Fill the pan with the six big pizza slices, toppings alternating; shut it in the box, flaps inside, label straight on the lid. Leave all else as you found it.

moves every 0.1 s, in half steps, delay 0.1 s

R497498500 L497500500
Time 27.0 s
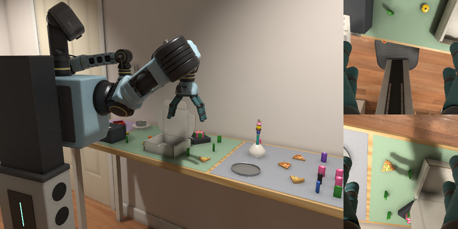C513 R513557494500600500408500538112t519434631i519566631m481566631r481434631e502502418 L444556560500600500592500462112t519566631i519434631m481434631r481566631e369512569

R499494499 L496494499
R499484499e501484501 L496484499e501486499
R497468497e500468500 L497466497e501468499
R496450499e501454501 L499450499e501454499
R496438499e501448501 L499438499e503446497
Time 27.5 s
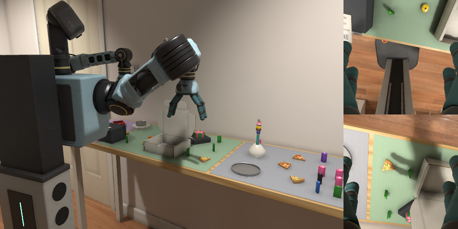C513 R514553494500600500408500538112t519434631i519566631m481566631r481434631e502498418 L444552560500600500592500462112t519566631i519434631m481434631r481566631e369508569

R496434499e501448501 L497436500e501444499
R497440500e501448501 L497440500e501446499
R497448500e501450501 L497448497e500448500
R499450499e501450501 L497450497e500450500
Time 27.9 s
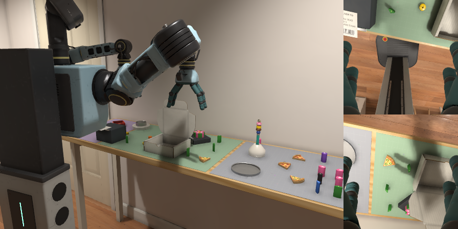C513 R513543494500600500408500538112t519434631i519566631m481566631r481434631e502489418 L444542560500600500592500462112t519566631i519434631m481434631r481566631e369499568

R499450499e501450501 L497452497e501450501
R497448497e501448501 L497450500e501450501
R496446499e501446501 L497446500e501448501
R496446499e501446501 L497446500e501446501
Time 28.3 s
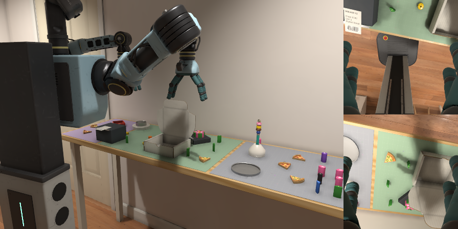C513 R514535494500600500408500538112t519434631i519566631m481566631r481434631e502481418 L444534560500600500592500462112t519566631i519434631m481434631r481566631e369491568

R497452500e501446501 L497452497e501448501
R497466500e501456501 L497468497e500460503
hold
hold
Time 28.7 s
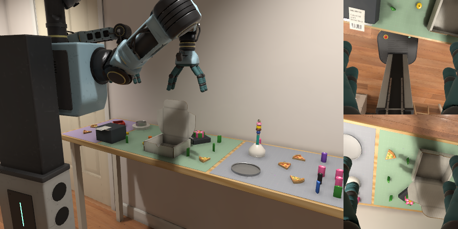C513 R513529494500600500408500538112t519434631i519566631m481566631r481434631e502474418 L444528559500600500592500462112t519566631i519434631m481434631r481566631e369484568

hold
R497498497
hold
hold
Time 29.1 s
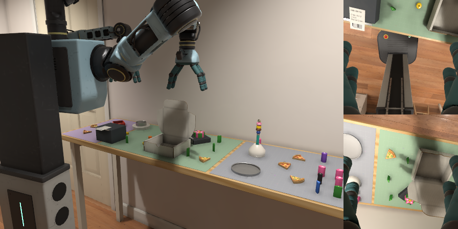C513 R513528494500600500408500538112t519434631i519566631m481566631r481434631e502473418 L444527559500600500592500462112t519566631i519434631m481434631r481566631e369483569

hold
B501497499
L497498500 B502491498
B502484496
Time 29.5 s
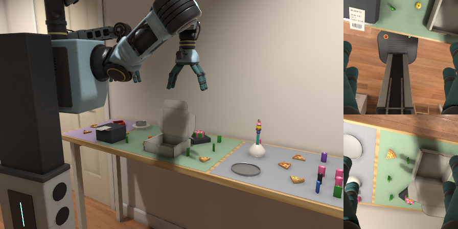C513 R514528494500600500408500539112t519434631i519566631m481566631r481434631e503473418 L445527559500600500592500462112t519566631i519434631m481434631r481566631e371483568

B503477495
B505471493
B506465492
B506460491
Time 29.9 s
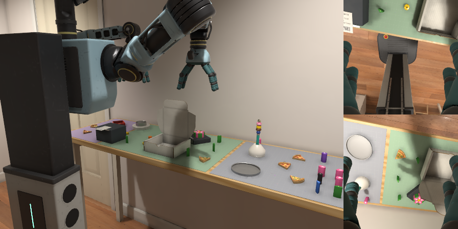C513 R527528488500600500409500540112t519434631i519566631m481566631r481434631e514473413 L460527555500600500592500460112t519566631i519434631m481434631r481566631e385483566

B507455490
B508451489
B508448488
B508445487
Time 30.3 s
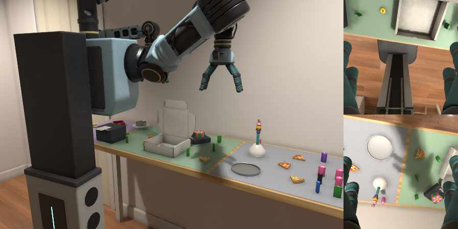C513 R546528480500600500410500543112t519434631i519566631m481566631r481434631e528473406 L480527549500600500590500457112t519566631i519434631m481434631r481566631e403483562

B509442486
B509440486
B509439486
B509439486
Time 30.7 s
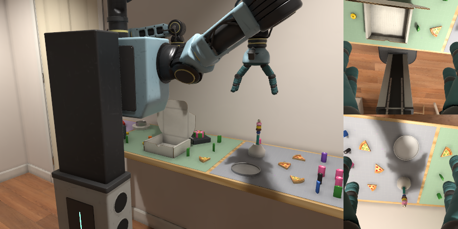C513 R572528467500600500412500547112t519434631i519566631m481566631r481434631e550473394 L509527539500600500588500453112t519566631i519434631m481434631r481566631e431483556

B509440486
B509441486
B509443487
B509445488
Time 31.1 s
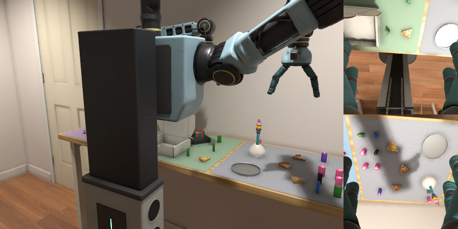C513 R598528453500600500414500551112t519434631i519566631m481566631r481434631e573473381 L538527527500600500586500449112t519566631i519434631m481434631r481566631e461483548

B508448488
B507453489
B507458490
B506462491
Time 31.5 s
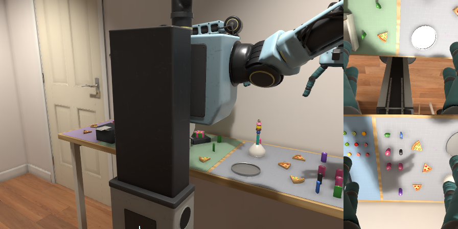C513 R620528440499600500416499554112t519434631i519566631m481566631r481434631e593473369 L563527517500600500584500446112t519566631i519434631m481434631r481566631e487483540

B505467492
B504474494
B503480496
B502486497
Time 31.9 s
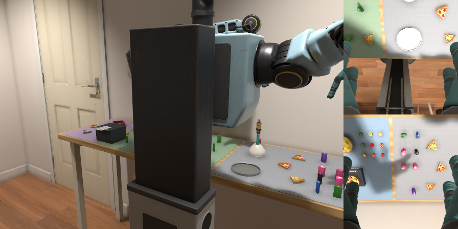C513 R632528432499600500417500555112t519434631i519566631m481566631r481434631e605473361 L577527510500600500583500445112t519566631i519434631m481434631r481566631e503483534

B501493498
hold
hold
hold
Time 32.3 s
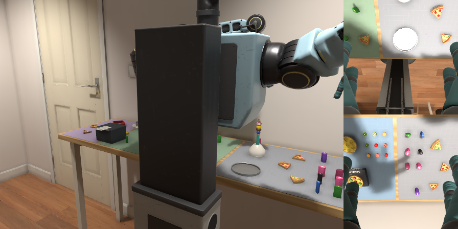C513 R634528430500600500417500556112t519434631i519566631m481566631r481434631e608473359 L579527508500600500583500444112t519566631i519434631m481434631r481566631e507483532

hold
hold
hold
hold
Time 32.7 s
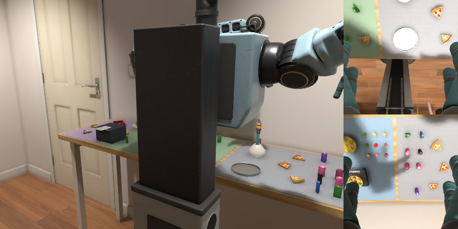C513 R634528430500600500417500556112t519434631i519566631m481566631r481434631e608473359 L579527508500600500583500444112t519566631i519434631m481434631r481566631e507483532

hold
hold
hold
hold
hold
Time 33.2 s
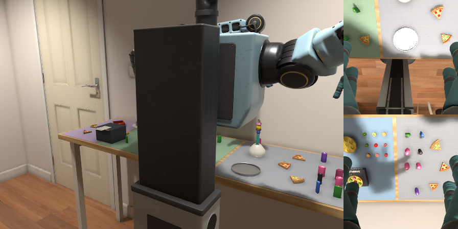C513 R634528431500600500417500556112t519434631i519566631m481566631r481434631e608473359 L579527509500600500583500444112t519566631i519434631m481434631r481566631e507483532

hold
hold
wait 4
Re518528496
Re534554494
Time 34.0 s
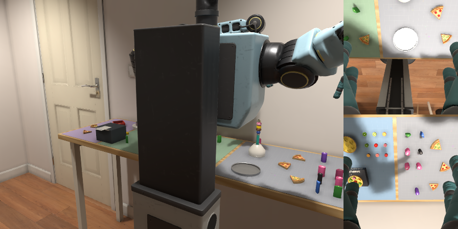C513 R634528430500600500417500556112t519434631i519566631m481566631r481434631e608474358 L579527508500600500583500444112t519566631i519434631m481434631r481566631e507483532

Re545574494
Re547576498
Rt500503500i500497500m500497500r500503500e544574504
R493508510499506499500t500512500i500488500m500488500r500512500 L479502516500506500500
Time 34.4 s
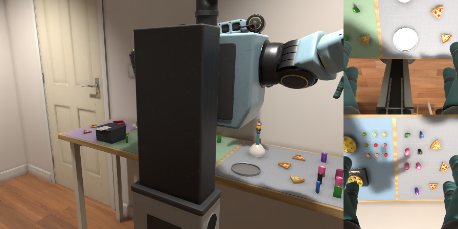C513 R634528430499600500417499556112t519434631i519566631m481566631r481434631e613483357 L579527508500600500583500444112t519566631i519434631m481434631r481566631e507483532

R492522523499512499500t500512500 L458502537500516503500
R486538540500520500500t500511500i500489500m500489500r500511500 L427504568500526503500
R482552555500528500500t500511499i500490499m500490499r500510499 L403508593500536506500
R479562564500534500500t500511497i500489499m500489499r500511499 L388510608500542506500
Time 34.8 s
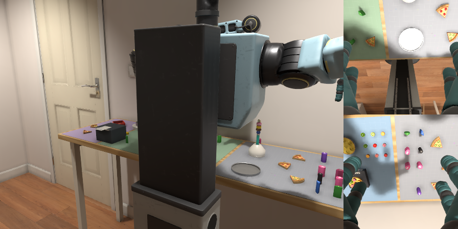C513 R634531433500600500420500560091t519447631i519554632m481554632r481446632e619489360 L574527513499600500579501438112t519566631i519434631m481434631r481566631e502484535

R478566568500536500500t500511490i500489493m500489493r500511493 L379510614501544507500
R478566568501536499500t500517483i500487487m500487487r500513487 L378510615501544507500
R478566568501536499500t500515484i500484483m500484483r500516483 L376508614500544508500e387518512
R478566568501534499500t500511488i500487485m500487485r500513485 L376508614500542508500
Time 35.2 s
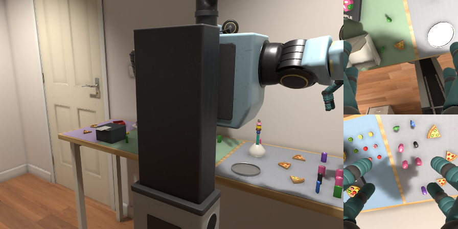C513 R631542444500600499434500575062t519463622i519540626m481540626r481459626e629496369 L556529532496600501562503421112t519566631i519434631m481434631r481566631e483489541

R479566569501534499500t500508493i500490489m500490489r500510489 L375508615500542508500
R479568569501534499500t500508496i500492493m500492493r500508493 L376510617500542508500
R479568569501534499500t500510498i500492496m500492496r500509496e526578579 L376510617499542507500
R478568568501534499500t500505499i500490498m500490498r500510498e519568575 L376510617499542507500
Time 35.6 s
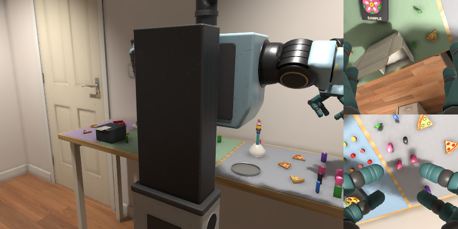C513 R628553456500600499450500586033t519477609i519526611m481526611r481474611e637509381 L536531551493600502541504409112t519566631i519434631m481434631r481566631e466492541

R478566568501534499500t500505500i500494499m500494499r500506499e512566576 L376510617499542507500
R481566568501534499500i500495500m500495500r500505500e506562573 L376510617499542510500
R481568568501534499500t500501500i500499500m500499500r500501500e502556572 L378508615499542510500
R482570567501532499500t500504498i500494497m500494497r500507497 L378508615497544509500
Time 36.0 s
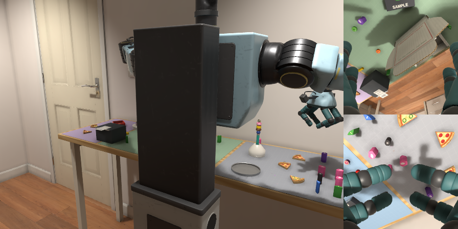C513 R624566469500600499470501595017t519484609i519517609m481517609r481483609e640523396 L514533573490599502515504401112t519566631i519434631m481434631r481566631e452496538

R482570567501532499500t500501499i500499499m500499499r500501499 L378510615497544509500
R482570564501532499500t500504498i500494497m500494497r500506497 L383508610497542509500
R482570564501534499500t500500501i500500501m500500501r500500501 L392508601497540509500
R483570562501534499500t500502500i500496499m500496499r500504499 L409506584499534507500
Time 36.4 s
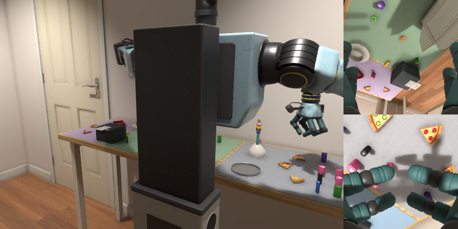C513 R622576479500600499486501599012t519487607i519514607m481514607r481486607e639529405 L497534590487599502494502400112t519566631i519434631m481434631r481566631e449497538

R483572562501532499500t500498502i500502502m500502502r500498502 L427504566500528506500
R485570558503530500500 L454502541501518504500
R488566552503528500500i500502502m500502502 L475500520
R490554541501524499500
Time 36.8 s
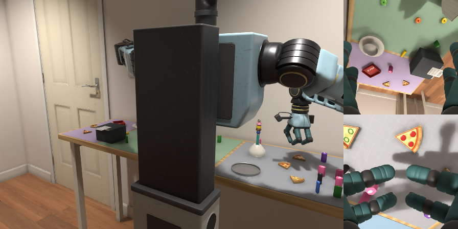C513 R619588490500600499504501600011t519486609i519514608m481514608r481487608e635537415 L484535602484599503477500403112t519566631i519434631m481434631r481566631e450497538

R493542533501520499500
R494526520
R497514509
hold
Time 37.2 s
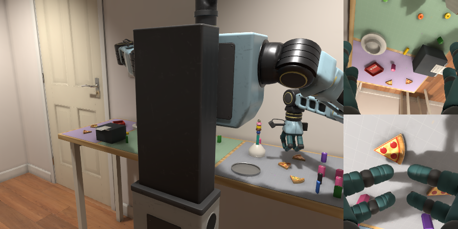C513 R617596496500600499517501599013t519486609i519515609m481515609r481486609e632541421 L483536603484599504475500403112t519566631i519434631m481434631r481566631e450497538

hold
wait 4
R501498496 L501496496
hold
hold
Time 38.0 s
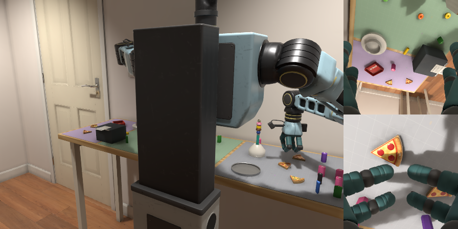C513 R617597496500600500517500599013t519486609i519515609m481515609r481486609e632541421 L483535603484599504475500403112t519566631i519434631m481434631r481566631e450497538

hold
R489522497500502500500
R479544499
R476558499
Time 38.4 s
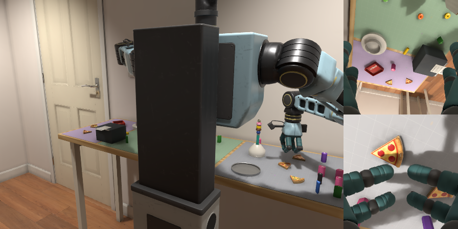C513 R617598496500600499518501598013t519486609i519515609m481515609r481486609e632542421 L483535603484599504475500403112t519566631i519434631m481434631r481566631e450497538

R480558500
R489548497503500500500
R494536497
R497526497
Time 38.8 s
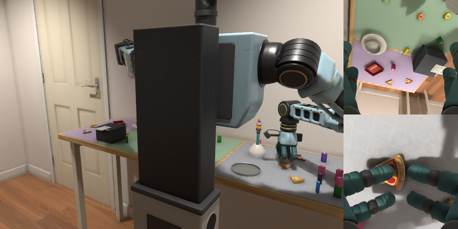C513 R614607496500600500518500598013t519486609i519515609m481515609r481486609e629545422 L483535603484599504475500403112t519566631i519434631m481434631r481566631e450497538

R499518499
R500512497
hold
hold
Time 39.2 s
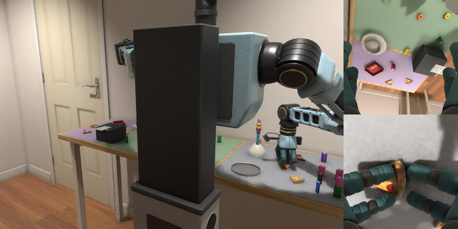C513 R613610496500600500518500598013t519486608i519515609m481515609r481486608e628546421 L483535603484599504475500403112t519566631i519434631m481434631r481566631e450497538

Rr500499501
Rt500504501i500495500m500495500r500504501
hold
Rt500504501i500495500m500495500r500504501
Rt500504501i500495500m500495500r500504501
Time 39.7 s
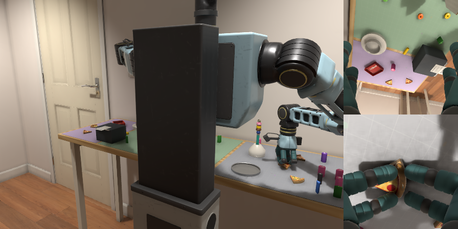C513 R613610496500600500518500598005t519490608i519511609m481511609r481490608e628546421 L483535603484599504475500403112t519566631i519434631m481434631r481566631e450497538

Rt500499501i500495500m500495500r500498501
Ri500495500m500495500r500498501
Rt500501499i500498498m500499498r500502499
Rt500503499i500498497m500499498r500505498
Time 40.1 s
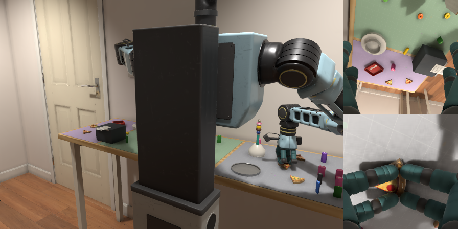C513 R613610496500600501518499598001t519490609i519507610m481506609r481489609e628546421 L483535603484599504475500403112t519566631i519434631m481434631r481566631e451497538

R500500497
R501492499t500503499m500498498
R501480499
R501464499
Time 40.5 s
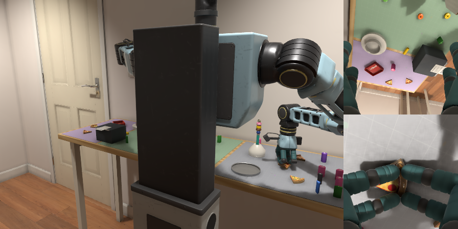C513 R614610496500600500518500598001t519491609i519508609m481508609r481491608e628546421 L483535603484599504475500403112t519566631i519434631m481434631r481566631e450497538

R500460497t500503498i500495497m500496497r500504498
hold
R500484497
hold
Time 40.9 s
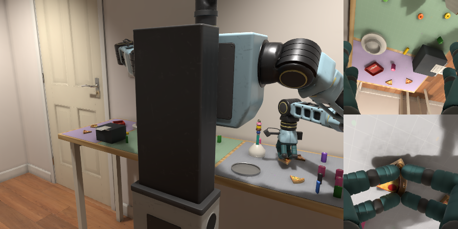C513 R613604496500600501518499598001t519491609i519508609m481508609r481491608e629545421 L483535603484599504475500403112t519566631i519434631m481434631r481566631e450497538

hold
hold
R475486497500488500500
R445472496500472500500
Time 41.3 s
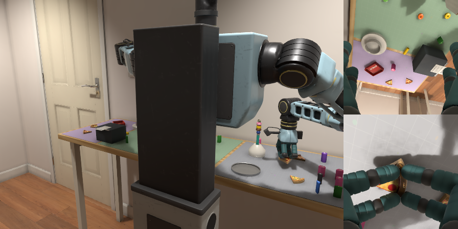C513 R614604496500600500518500598001t519491609i519508609m481508609r481491608e629545421 L483535603484599504475500403112t519566631i519434631m481434631r481566631e450497538

R404462495499452501500
R373460492499438501500e486502543
R351466491499430501500
R343476491500426500500i500495496r500504497
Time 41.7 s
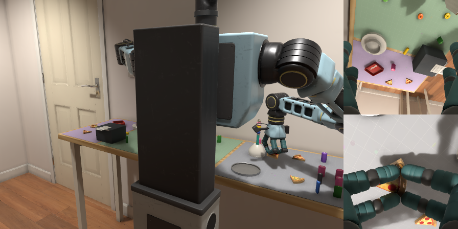C513 R598598496500600500491500600001t519491609i519508609m481508609r481492608e628545424 L483535603484599504475500403112t519566631i519434631m481434631r481566631e450497538

R349490491500428500500
R360500491499432501500
R385506494500444503500
R414508494500456503500 L501498496
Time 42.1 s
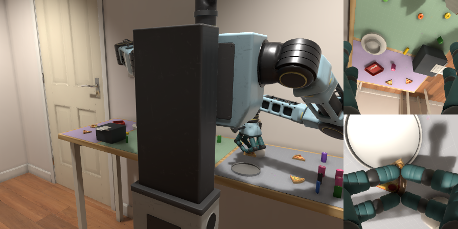C513 R573597495500600500453501588001t519491608i519508609m481508609r481492608e622547435 L483535603484599504475500403112t519566631i519434631m481434631r481566631e450497538

R448506493500472503500
hold
hold
R497500497
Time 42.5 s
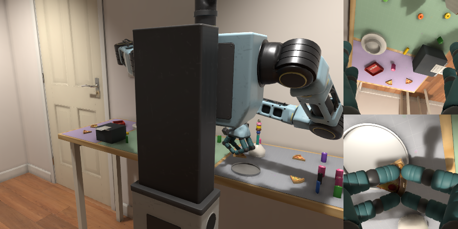C513 R564598495500600499439500580001t519491608i519508609m481508609r481492608e618549440 L483535603484599504475500403112t519566631i519434631m481434631r481566631e450497538

hold
hold
R500516497503500500500
R500532497506500503500
R500544497507500504500
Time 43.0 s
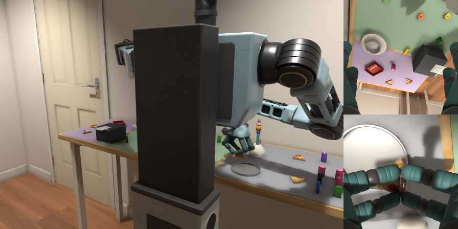C513 R564598495499600500439500579001t519491608i519508609m481508609r481492608e618549440 L483535603484599504475500403112t519566631i519434631m481434631r481566631e450497538

R500546497509500506500
R500540497
R499532496
R500522497
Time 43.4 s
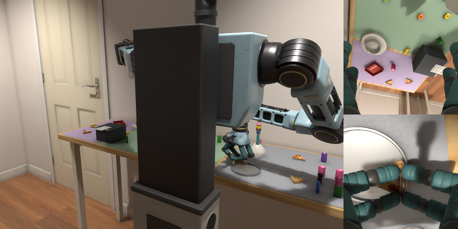C513 R564606495497600503439495579001t519491608i519508609m481508609r481492608e618551437 L483535603484599504475500403112t519566631i519434631m481434631r481566631e450497538

R500514497
R500508497
Ri500496497m500497498
Rt500501499i500499499m500499499r500501499
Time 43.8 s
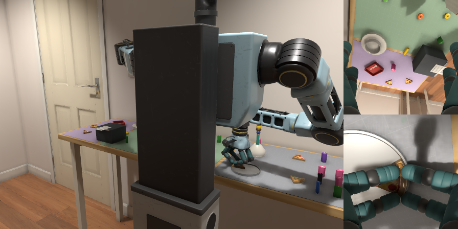C513 R564609495497600504439495579001t519492608i519508609m481508609r481492608e617552436 L483535603484599504475500403112t519566631i519434631m481434631r481566631e450497538

Rt500499500i500501500m500501500r500499500
Rt500496500i500503500m500503500r500496500
Rt500494500i500505500m500506500r500494500
Ri500505500m500506500
